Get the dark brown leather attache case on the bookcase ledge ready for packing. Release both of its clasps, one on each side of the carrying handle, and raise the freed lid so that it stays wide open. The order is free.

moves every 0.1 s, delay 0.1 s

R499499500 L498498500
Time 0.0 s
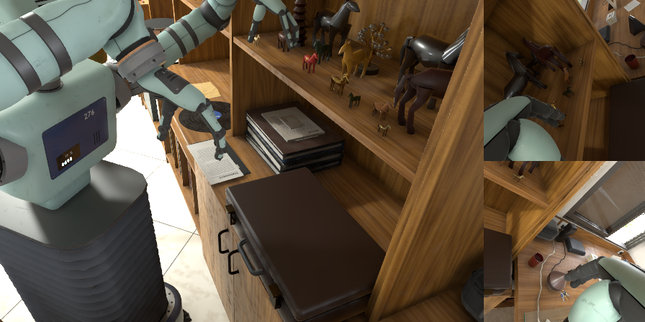C535 R478571358500600500593500462081t513490603i518589604m503590605e407549314 L513562451500600500408500538081t513510603i518411604m503411605e476563517

Lt506497501i500497499m500499500
Lt531478501i501492497m500492499
R498498500 Lt549452489i503479488m500478494
Lt543430472i504473481m500472489
Lt510424460i504477481m500475486
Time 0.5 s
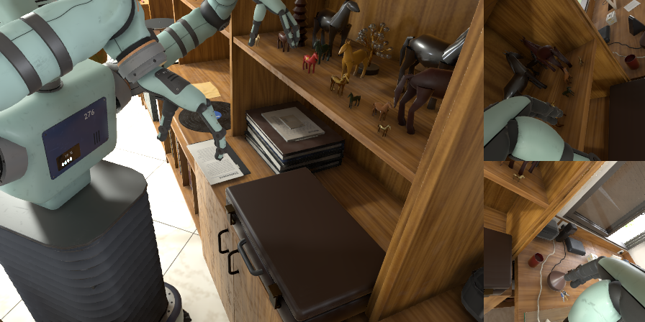C535 R478571358500600500593500462081t513490603i518589604m503590605e407549314 L513562451500600500408500538073t553482601i520398598m503396603e476563517

Lt489445468i502486486m500482486
Lt482471483i501497497m500492493
Lt490491496i499501501m500499499
Lt494504505i494521517m500519512
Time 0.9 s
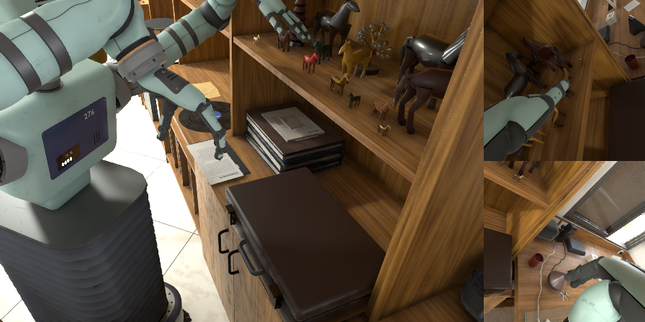C535 R478571358500600500593500462081t513490603i518589604m503590605e407549314 L513562451500600500408500538026t553417564i522382584m503374588e476563517

Lt492517510i492550523m500563512
Lt484529509i494567517m501580486
Lt475537500i497554506m502565464
Lt476530495
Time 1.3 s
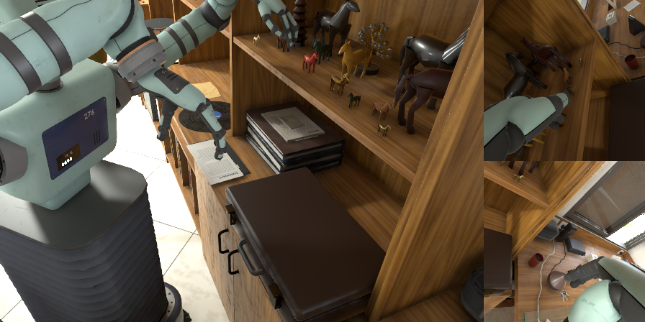C535 R478571358500600500593500462081t513490603i518589604m503590605e407549314 L513562451500600500408500538000t539435574i514437608m504447593e476563517

Lt483521494i501514497
Lm500502494
Lt497503499m500501495
L496505498500502500500t498502499i500502499m500500496
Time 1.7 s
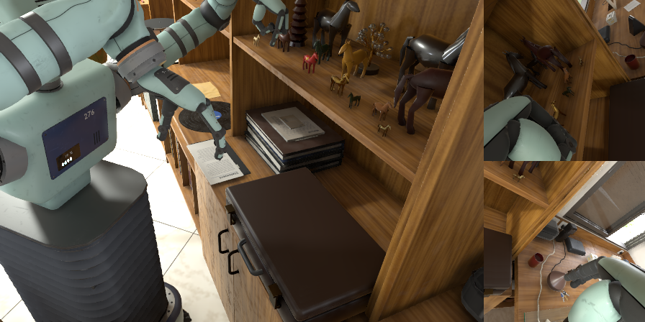C535 R478571358500600500593500462081t513490603i518589604m503590605e407549314 L513562451500600500408500538000t519461568i514458605m505463566e476563517

L493515494500504499500t499502499i500502500
L491527491500507499500
L490537488500509500500
L490543486501511501500
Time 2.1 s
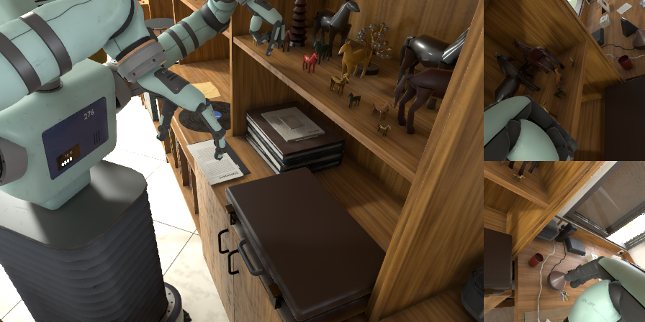C535 R478571358500600500593500462081t513490603i518589604m503590605e407549314 L510572448501600500411501545000t518463567i514459605m505463562e475568521

L490545486501512501500
L489545487501513501500
L488544488501513501500
L487544489501514500500
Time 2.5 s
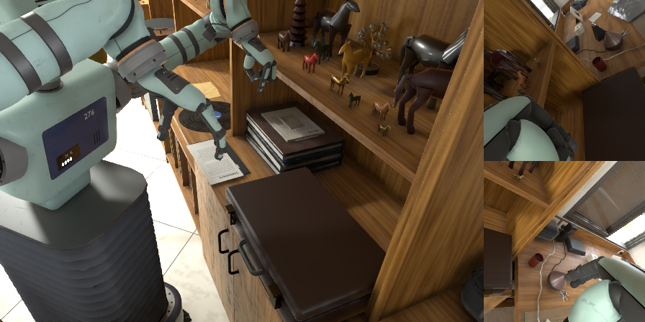C535 R478571358500600500593500462081t513490603i518589604m503590605e407549314 L506593442500600502421499561000t518463567i515460605m505463562e476577524

Re501501500 L486545491501516500500e503527504
L486545492501516500500
L486545492500515499500
L486545492498514498500
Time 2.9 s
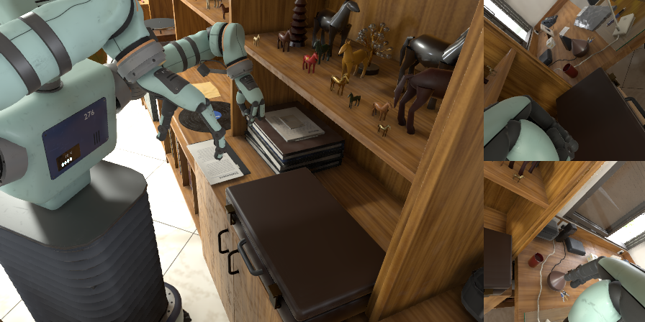C535 R478571358500600500593500462081t513490603i518589604m503590605e407549314 L500616437502600503440498580000t518463567i515460605m505463562e476588526

L486546492497513498500
L486545492497512498500
L486545492497512498500
L486545492496511498500
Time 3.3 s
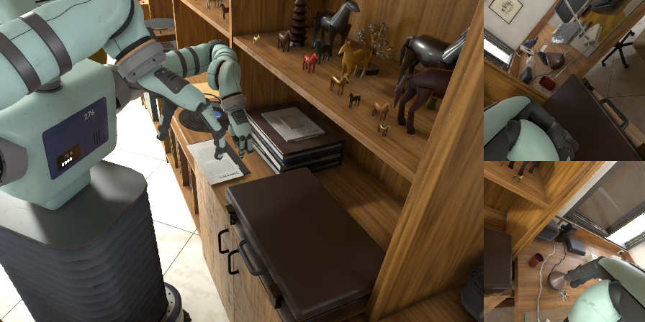C535 R478571358500600500593500462081t513490603i518589604m503590605e407549314 L494637433505600498456504590000t518463567i515460605m505463562e475602528

L486545492496511497500
L487542493496510497500e489539500
L489536495497508498500e488534500
L490527496498506499500
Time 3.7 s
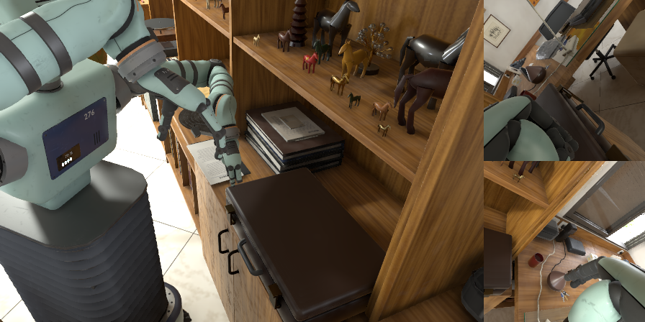C535 R478571358500600500593500462081t513490603i518589604m503590605e407548314 L490654430508599492469510595000t518463567i515460605m505463562e470618529

L492520497498505499500
L496511498498503499500
L498503499
hold
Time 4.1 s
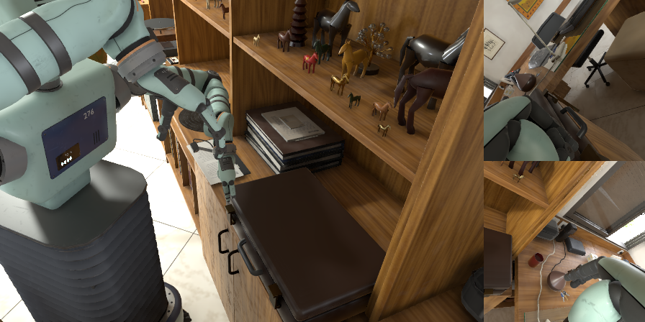C535 R478571358500600500593500462081t513490603i518589604m503590605e407548314 L488662429509599489476513596000t518463567i515460605m505463562e467622529

hold
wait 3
L499497500
hold
hold
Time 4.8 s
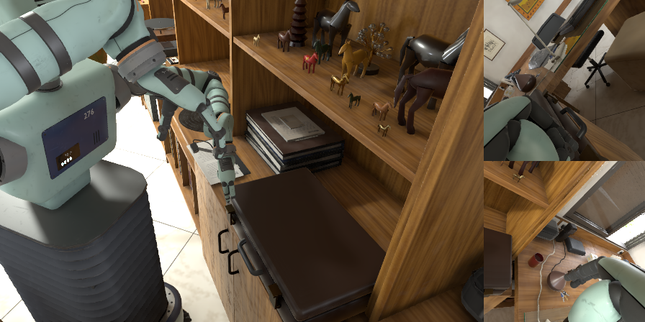C535 R478571358500600500593500462081t513490603i518589604m503590605e407548314 L488662429508599489475513596000t518463567i515460605m505463562e468622529

L498500500
L499509499
L499518499501501500500
L498517499
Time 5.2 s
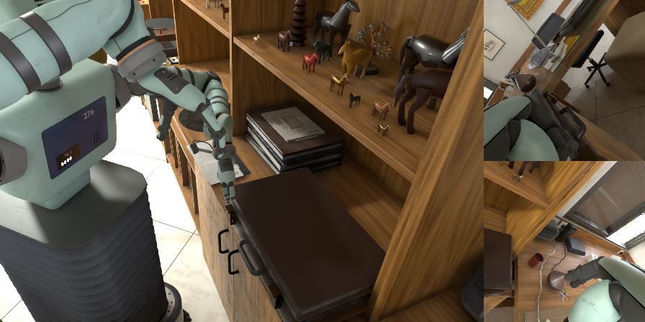C535 R478571358500600500593500462081t513490603i518589604m503590605e407548314 L487665428508599489476513596000t518463567i515460605m505463562e467625528

L498511499500500500500
L496508499
L494509499
L491509497500499499500
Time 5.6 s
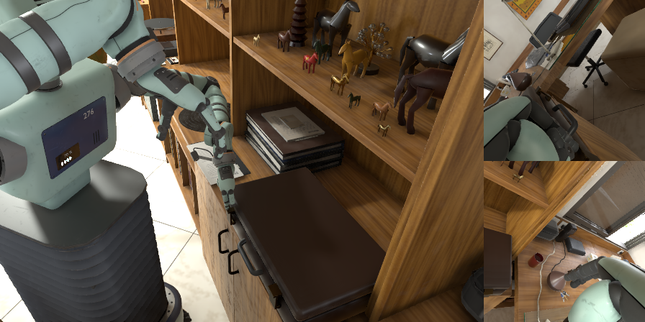C535 R478571358500600500593500462081t513490603i518589604m503590605e407548314 L486670428508599489476513596000t518463567i515461604m505463562e465628527

L488508496500499498500i499498501
L487511496499499498500
L487514497499499497500
L489517498499499496500
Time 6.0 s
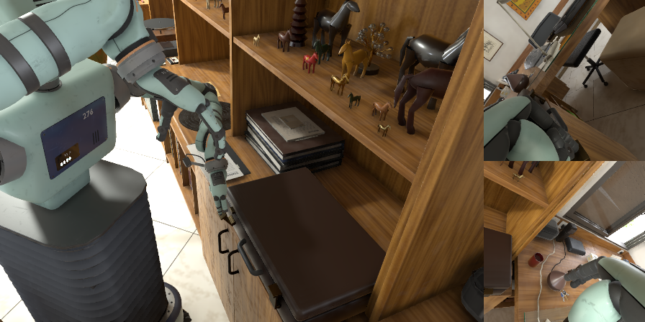C535 R478571358500600500593500462081t513490603i518589604m503590605e407549314 L481674426511599488475514596000t518463567i515461604m505463562e461635526

L492519498498499497500i499497501
L495520499498499497500
L497517499498499496500
R499499500 L496503494498499496500i500499500
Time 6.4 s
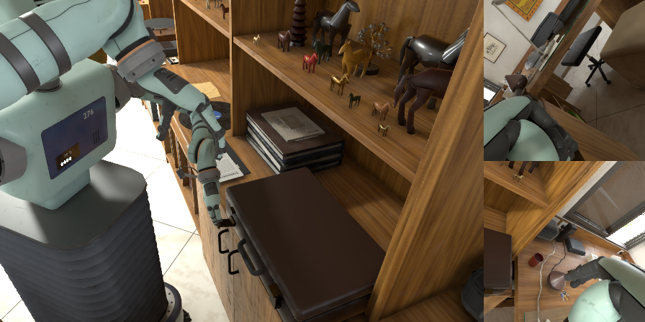C535 R478571358500600500593500462081t513490603i518589604m503590605e407548314 L478683425516598486475518595000t518463567i514459605m505463562e454643526

L495489486499499496500
L500481473498498496500i500501500
L507478463498498496500i500502500
L513478459498499496500
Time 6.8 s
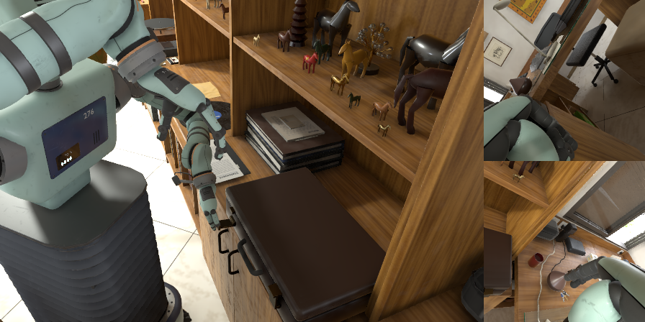C535 R478571358500600500593500462081t513490603i518589604m503590605e407548314 L479678416522596484474522594000t518463567i514459605m505463562e457649515

L517479459498499496500i500501500
L520481460498499496500
L522482460498499497500
L524484461498499497500
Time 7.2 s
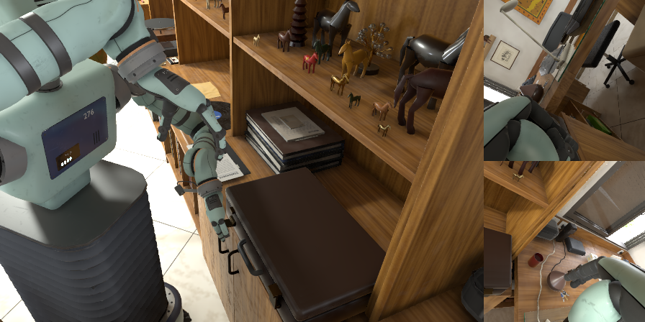C535 R478571358500600500593500462081t513490603i518589604m503590605e407548314 L488670398528594482473525593000t518463567i514460605m505463562e466651496

L524485461497499497500
L525486461497499496500
L527487462498499496500
L528489463498499496500
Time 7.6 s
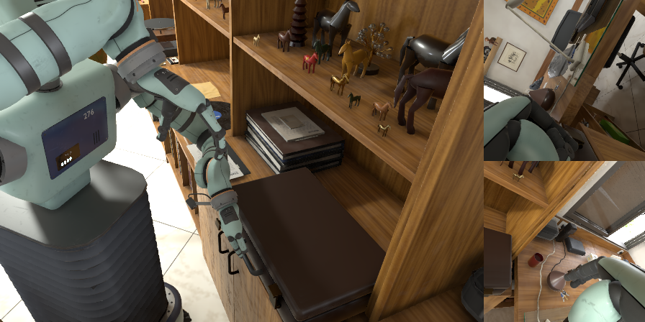C535 R478571358500600500593500462081t513490603i518589604m503590605e407548314 L501664378533592480473529592000t518463567i514460605m505463562e473648479

L528491465497499496500
L525494471497499496500
L520497479497499497500
L511498489498499498500
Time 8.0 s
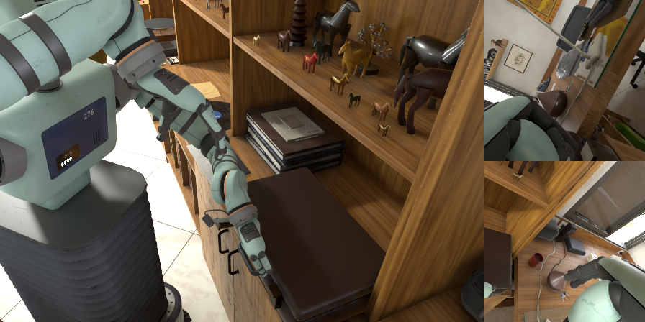C535 R478571358500600500593500462081t513490603i518589604m503590605e407548314 L512662365537590478474533591000t518463567i514460605m505463562e476643467

hold
hold
L500499502
L500501501
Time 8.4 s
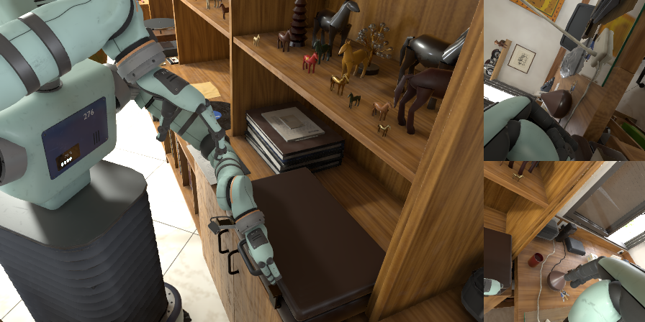C535 R478571358500600500593500462081t513490603i518589604m503590605e407548314 L514661364538589477474534590000t518463567i514460605m505463562e476643466

L501511502
L501521503499500499500
L500519502
L498511501
